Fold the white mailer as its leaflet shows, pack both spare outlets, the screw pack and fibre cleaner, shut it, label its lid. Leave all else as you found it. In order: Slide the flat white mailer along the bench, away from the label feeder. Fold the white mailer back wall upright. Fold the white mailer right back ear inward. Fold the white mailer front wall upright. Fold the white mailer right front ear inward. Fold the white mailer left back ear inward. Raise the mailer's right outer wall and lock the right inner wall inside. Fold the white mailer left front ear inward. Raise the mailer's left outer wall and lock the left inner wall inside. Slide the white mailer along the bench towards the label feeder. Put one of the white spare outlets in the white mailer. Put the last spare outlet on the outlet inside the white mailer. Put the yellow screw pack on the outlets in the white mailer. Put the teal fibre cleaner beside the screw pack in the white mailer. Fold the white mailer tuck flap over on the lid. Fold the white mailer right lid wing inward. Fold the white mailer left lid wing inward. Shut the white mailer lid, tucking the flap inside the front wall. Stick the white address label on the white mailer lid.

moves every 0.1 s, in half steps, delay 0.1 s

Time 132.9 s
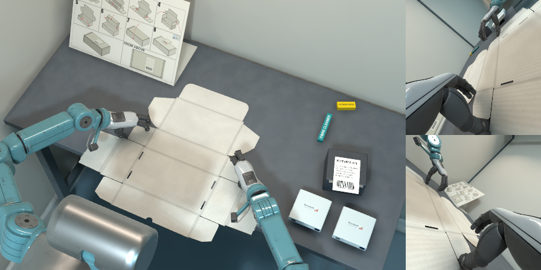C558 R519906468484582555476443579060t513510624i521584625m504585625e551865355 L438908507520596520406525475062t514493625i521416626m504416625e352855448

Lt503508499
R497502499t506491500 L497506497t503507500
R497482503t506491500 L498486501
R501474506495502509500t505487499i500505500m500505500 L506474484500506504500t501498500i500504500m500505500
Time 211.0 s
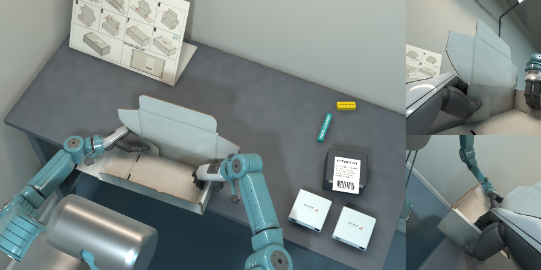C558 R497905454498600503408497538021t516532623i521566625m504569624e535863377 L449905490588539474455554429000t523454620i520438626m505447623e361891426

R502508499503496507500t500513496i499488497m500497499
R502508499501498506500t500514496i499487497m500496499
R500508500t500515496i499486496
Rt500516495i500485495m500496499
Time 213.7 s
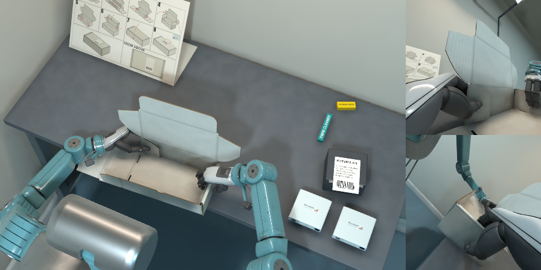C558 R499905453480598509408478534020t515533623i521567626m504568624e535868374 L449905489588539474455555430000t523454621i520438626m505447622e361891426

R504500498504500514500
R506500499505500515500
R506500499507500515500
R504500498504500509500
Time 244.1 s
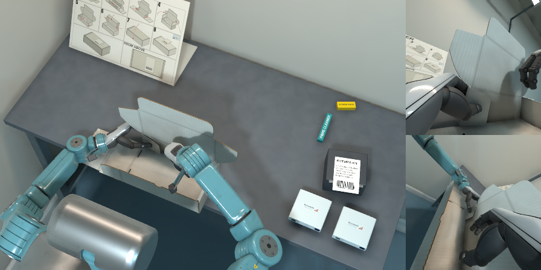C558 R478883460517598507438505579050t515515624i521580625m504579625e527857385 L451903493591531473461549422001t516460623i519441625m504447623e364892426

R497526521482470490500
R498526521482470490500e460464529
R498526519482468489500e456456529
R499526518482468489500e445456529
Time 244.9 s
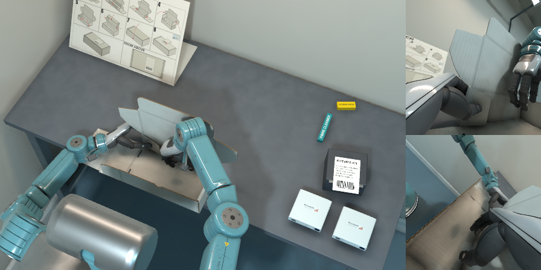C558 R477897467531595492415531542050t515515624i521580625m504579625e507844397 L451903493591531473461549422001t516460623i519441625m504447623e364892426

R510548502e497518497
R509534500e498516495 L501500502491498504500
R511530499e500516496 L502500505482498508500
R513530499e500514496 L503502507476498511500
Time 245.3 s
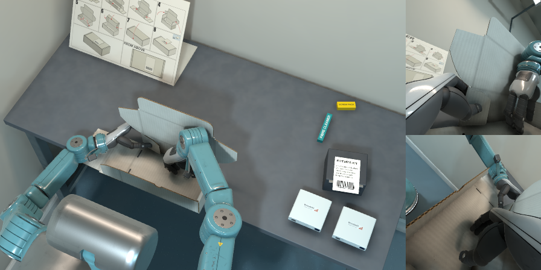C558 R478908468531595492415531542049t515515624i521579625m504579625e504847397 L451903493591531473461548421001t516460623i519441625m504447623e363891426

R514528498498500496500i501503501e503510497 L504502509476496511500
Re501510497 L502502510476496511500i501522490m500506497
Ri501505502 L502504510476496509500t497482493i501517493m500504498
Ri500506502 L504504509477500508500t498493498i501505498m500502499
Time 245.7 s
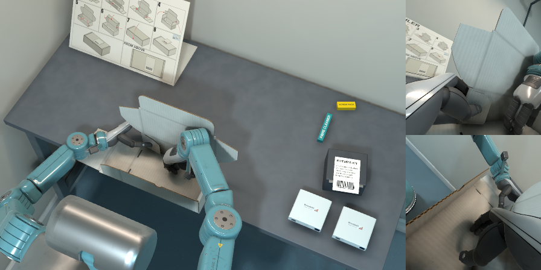C558 R478908469529596494414528542048t515514624i521576624m504578625e505848397 L451902493589533469459528413001t515461623i519443625m504447623e358886430

Ri500507502m500502500 L503504507483506506500t501500500i500499500m501500500e496474524
Ri500508502 L504502505485510505500t500500499i499498500m500499500e502476523
Ri500509502m500502501 L505502502485510505500t500501499i499497500m500498500
Ri500509502 L504502500485510505500t499501499i499497500m500497500
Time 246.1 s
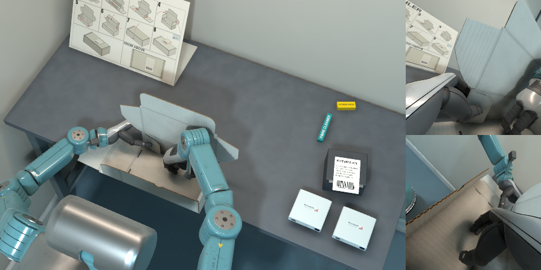C558 R478908469528596494414528542048t515514624i521576624m504579625e505848397 L451903494587532462456514411005t516464624i519442625m504446624e357881435

Ri500510502m500500501 L504502500485508505500t499505500i500494500m500493500
Ri500511502 L503502503485508505500t499509501i501494501m500490501
Ri500512501 L503500503485510505500t500509501m500491501
L503502503485510505500t500507501i502498500m500495501
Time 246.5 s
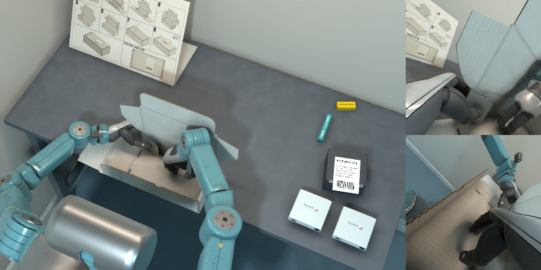C558 R478908469528596494414528542048t515514624i521576625m504580626e505848397 L452903493583530453450502414016t515469624i519437625m504438624e359878438

Ri500513501m500500499 L502502504485508505500t500506501i501498500m500498501
L496502502t500508500i501495500m500496501
Ri500514500 L492500502496502502500m500496500
L488500503t501503499
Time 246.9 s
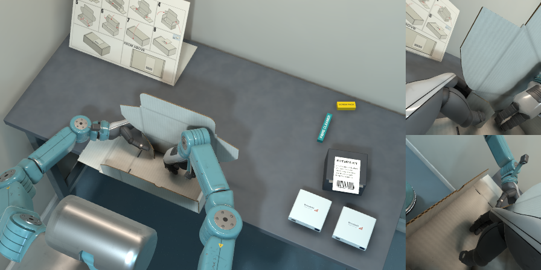C558 R478908468528596494414528542049t515514624i521576626m504580625e505848397 L451902493579528445445493417030t514478625i521433626m504432625e361876441

Ri500515500 L487500506t501499500i500497500m500498500
R512528497 L481502506i500497500m500497500
Ri500515501 L474504510t500499500i500496500m500496500
L467506524t500505500i500492500m500492500
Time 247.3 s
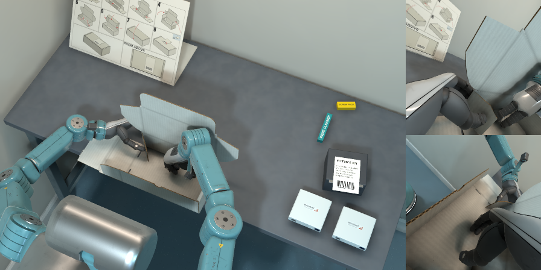C558 R478908468528596494414528542049t515514624i521577625m504580625e505848397 L448902493579528445445492417037t515480624i521428626m504429625e359876440

Ri500516501 L463506534
L457500535
L452494529
L445490514
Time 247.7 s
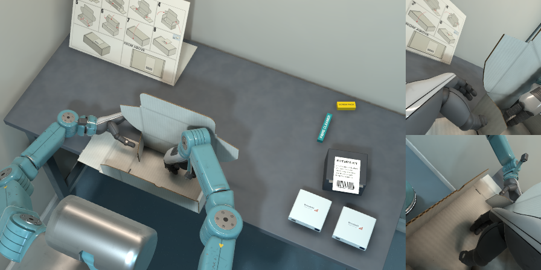C558 R478908468528596494414528542049t515514624i521578625m504580625e505848397 L440902498579528445445492417049t515485624i521421626m504421625e359875442

Ri500517500 L446488503500502500500
L466494498
L489498501
hold
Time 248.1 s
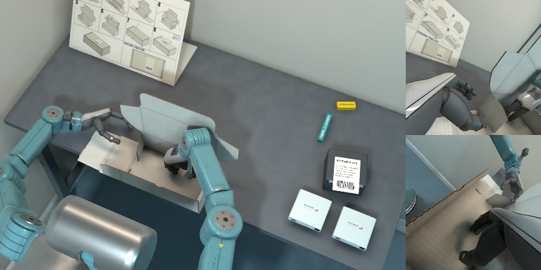C558 R478908468528596494414528542049t515514624i521578625m504580625e505848397 L430900499578528444444493417050t515485624i521421626m504421625e355872441

Ri500518500
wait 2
L502506505
Ri500518500 L503506507
Ri500519500 L502506505
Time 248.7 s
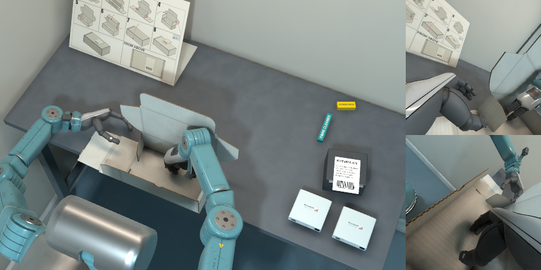C558 R479908468528596494414528542050t515514624i521578625m504580625e505848397 L430900499578528444444493418050t515485624i521421626m504421625e355872441

hold
hold
hold
L486500498512506497500t500496500i500504500m500504500e491494500
Ri500519499 L470496492526514495500t500495500i500503500m500501500
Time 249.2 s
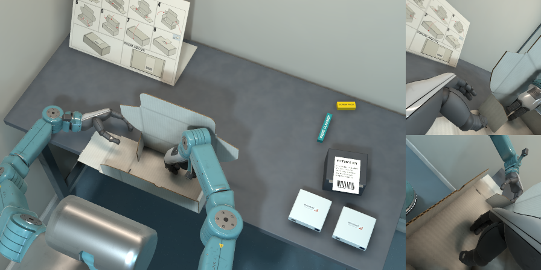C558 R479908468528596494414528542050t515514624i521579626m504580625e505848397 L430900499578528444444492418050t515485624i521421626m504421625e355872441

L462494489532518494500t501486498i500508499m500504499
L464494488532518494500t500499500i500501500m500501500
L465494485531518495500t500493499i500506499m500504499
L466494483531518495500t499505500i500499500m500501500
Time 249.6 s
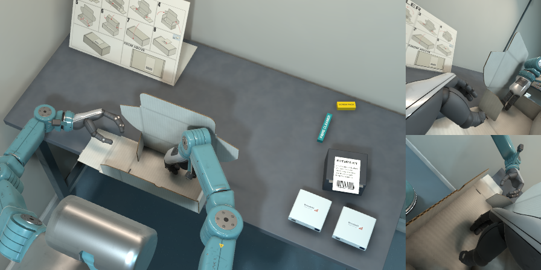C558 R479908468528596494414528542050t515514624i521579625m504580625e505848397 L423899497574536443436510424037t516477624i521426625m504424625e353871440

L468496482530518493500t500504500m500501500
Ri500519499 L468498482530518493500t500505501
Ri500519500 L467498480532518494500
L468500477532518494500
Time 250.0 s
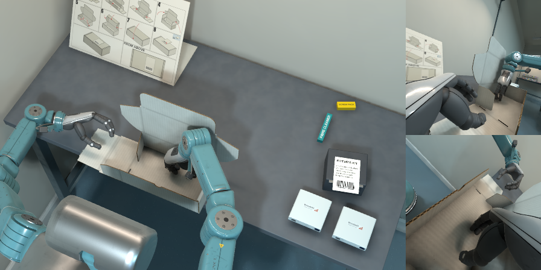C558 R479908468528596494414528542050t515514624i521579625m504580625e505848397 L415898492568547443427531439040t515480624i521426625m504425625e350871439

L471502476531518495500
L473502475531518495500
Ri500520499 L476504471531518495500
L479506468530518493500
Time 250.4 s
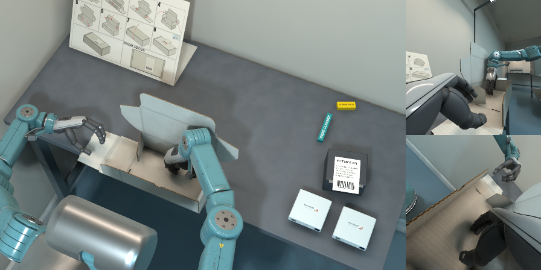C558 R479908468528596494414528542050t515514624i521579625m504580625e505848397 L408898486563558448422547458040t515481625i521426625m504426625e346870437

L481508467530518493500e475492485
L484510465531518495500
L488512464531518495500
L494514463531518495500
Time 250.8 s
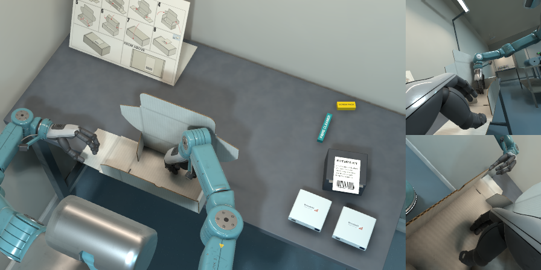C558 R479908468528596494414528542050t515514624i521579625m504580625e505848397 L404899479559566454421558481040t515481625i521426625m504426625e341869433

L501516464531518495500
L508516465531518495500
L516516467530518493500
Ri499520499 L523518470530518493500
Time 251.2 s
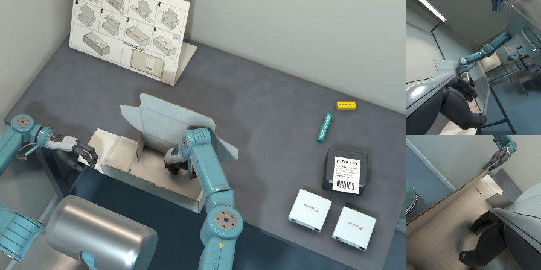C558 R479908468528596494414528542050t515514624i521579625m504580625e505848397 L403902472557573462422562503040t515481625i521426625m504426625e337869428

L530518473531518495500
L530516480529518496500
Ri499520500 L519510489518512496500
hold
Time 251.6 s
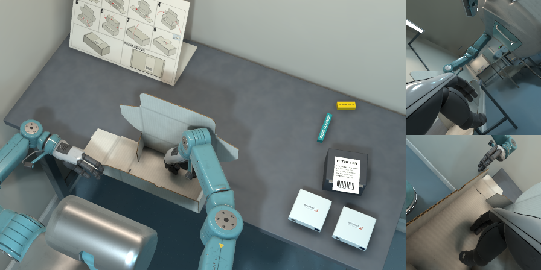C558 R479908468528596493414528542050t515514624i521579625m504580625e505848397 L409905465556579473427561530040t515481625i521426625m504426625e337871426

hold
hold
Ri500520499 L516504535
L533504562
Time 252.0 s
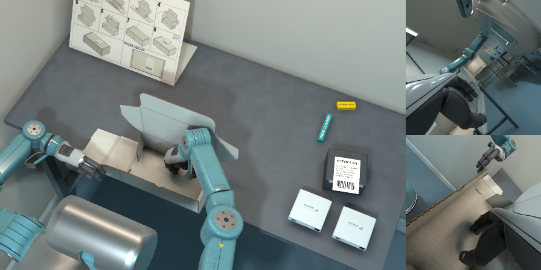C558 R479908468528596494414528542050t515514624i521579626m504580625e505848397 L410905464556579475428561533040t515481625i521426625m504426625e337871426

L547504569
Ri500520498 L555502558e564506548
L565502541
Ri500520498 L574502521
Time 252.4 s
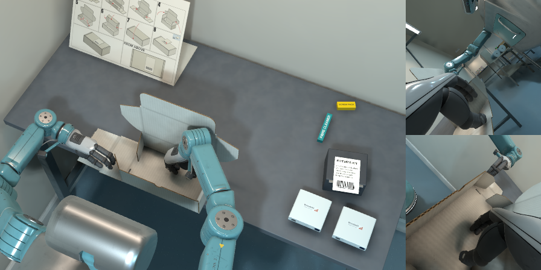C558 R479908468528596494414528542050t515514624i521579626m504580625e505848397 L418906476556579474429562533040t515481625i521426625m504426625e350875436

L574504495m500499501
L569504473
L553504452
L538502443
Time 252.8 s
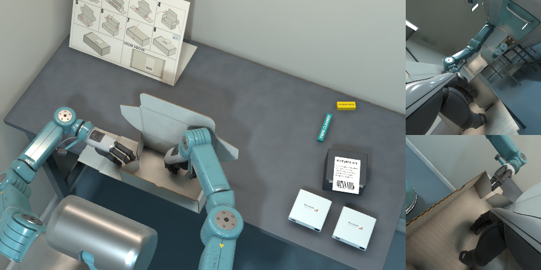C558 R479908468528596493414528542050t515514624i521580625m504580625e505848397 L433906475556579474428561533040t515481625i521427625m504425626e357878438

L519502460
Li500498501
Ri500520500
hold
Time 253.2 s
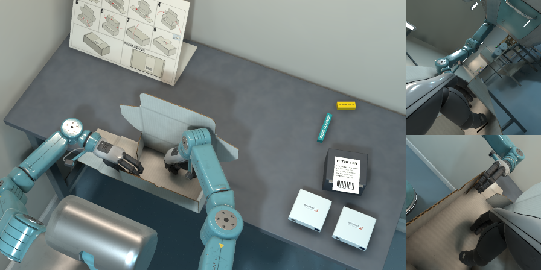C558 R479908468528596494414528542050t515514624i521580625m504580625e505848397 L438906467556579475428561533041t515481625i521426625m504425626e354880434

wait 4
Li501501499
Ri499520499
hold
hold
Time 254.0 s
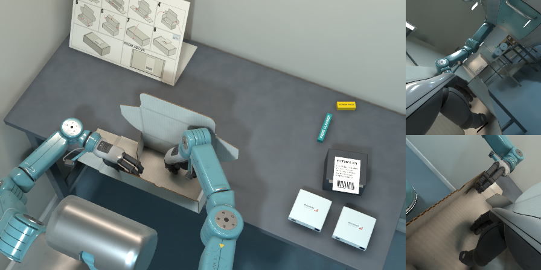C558 R479908468528596494414528542050t515514624i521579625m504580625e505848397 L438906467556579475428561533041t515481625i522426625m504425626e354880434

hold
L499502507
L490502531
L477504556
L459504560
L442502551
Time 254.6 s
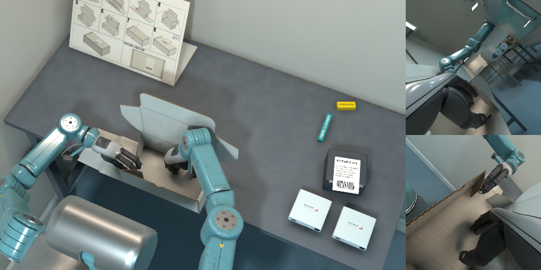C558 R479908468528596494414528542050t515514624i521579625m504580625e505848397 L436906472556579474428561533041t515481625i522426625m504425626e357879437

L431500542e490474516
L426498536500496500500t500502500i499497501m500498500
L417490511498484496500t500508500i499491501m500492500
L409486484498472492500t500511500i499488500m500489500
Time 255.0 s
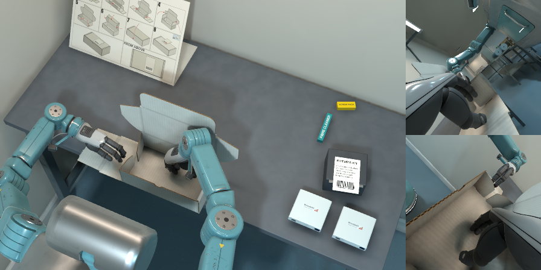C558 R479908468528596494414528542050t515514624i521579625m504580625e505848397 L422905481557579475428562533041t515481625i522425625m504425626e355874440

L408494472499466489500
L411510473499466489500
Ri500520499 L410528475497466488500e439506409
L413544478497464488500e468532407
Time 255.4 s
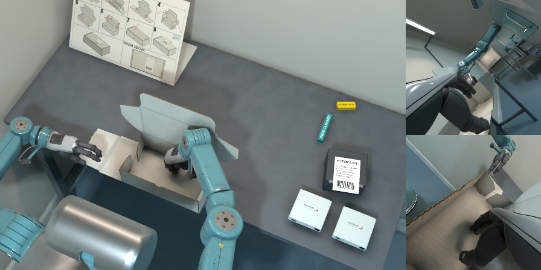C558 R479908468528596494414528542050t515514624i521579625m504580625e505848397 L403903477566574489427567516063t515492625i521414625m504414626e335871424

Ri500519499 L423562480497464488500e491548414
Ri500519500 L436576485498464490500
L461590491498466490500
L481592498498468490500
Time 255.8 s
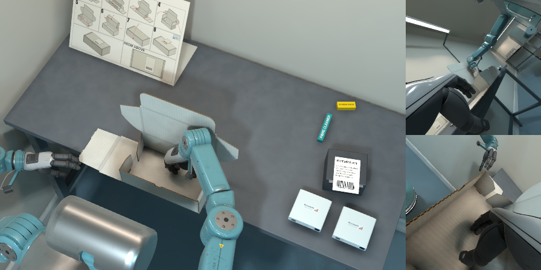C558 R479908468528596494414528542050t515514624i521579625m504580625e505848397 L386914473573568507432573496063t515492625i521413625m504414626e331879406

L496562502499480494500
L502526504499492498500
Ri500520499 L502506504
hold
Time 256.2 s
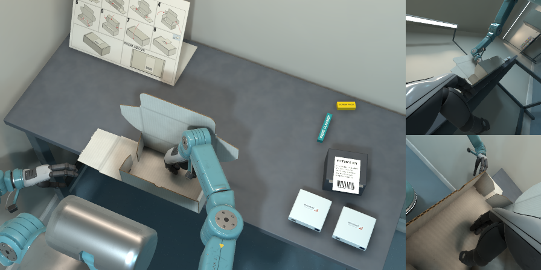C558 R479908468528596494414528542050t515514624i521579626m504580625e505848397 L384926473575564518437577486064t515492625i521413625m504414626e337887401

hold
hold
L516502521
L531502539
L539502546
